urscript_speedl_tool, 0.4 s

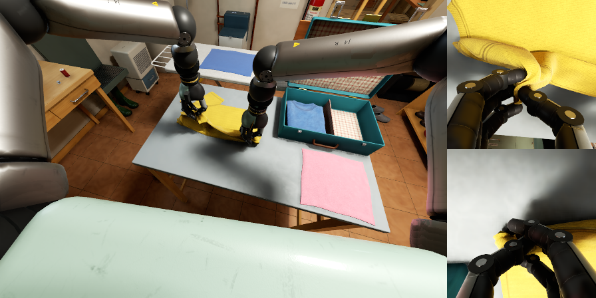R 112 503 371, 0 100 0, -96 0 26, 0, tips 0 6 140, 23 -6 143, 0 19 153, -23 -6 143. L -115 457 462, -1 100 -1, 97 1 -23, 1, tips 0 4 143, 23 -6 144, 0 -14 147, -23 -4 144. Base. Head 8 58. Camera 576, 0 85 53, 100 0 0

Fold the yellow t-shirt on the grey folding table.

speedl(in_tool([-0.022, -0.003, 0.026, 0.00, 0.00, 0.00]), a=5) # right
rq_move(255) # right
set_thumb([0.000, 0.000, 0.000]) # right
set_index([0.000, 0.000, 0.000]) # right
set_middle([0.000, 0.000, 0.000]) # right
set_ring([0.000, 0.000, 0.000]) # right
speedl(in_tool([0.055, 0.006, 0.053, 0.01, 0.01, 0.17]), a=5) # left
rq_move(255) # left
set_thumb([0.000, 0.000, 0.000]) # left
set_index([0.000, 0.000, 0.000]) # left
set_middle([0.000, 0.000, 0.000]) # left
set_ring([0.000, 0.000, 0.000]) # left
set_base([0.000, 0.000, 0.000])
set_head([0.00, 0.00])
